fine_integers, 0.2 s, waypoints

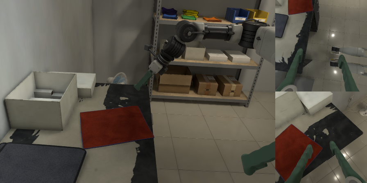R 561 -742 131, 50 -24 -83, -44 -90 -1, 62. L 340 -5 337, 6 -43 -90, -100 2 -8, 124. Camera 612 282 613, -3 -89 -46, -100 0 6
56067,-74198,13147,28208,-6522,8491,6161,34032,-524,33651,19675,-20340,5253,12400

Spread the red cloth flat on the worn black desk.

55482,-73922,14135,28212,-6531,8375,6161,34064,-538,33641,19681,-20346,5259,12400
